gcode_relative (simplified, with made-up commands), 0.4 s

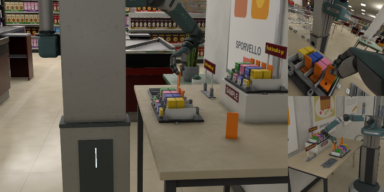R 304 -424 1023, -39 1 -92, -15 99 7, 3, tips 16 37 125, 21 57 125, 4 53 125. Base. Camera -1492 -14 1348, 96 -12 -24, -13 -99 1

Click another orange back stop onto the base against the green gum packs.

G91 G1 X0.8 Y5.9 Z-37.3 A0.0 B0.0 C0.0 S0.0
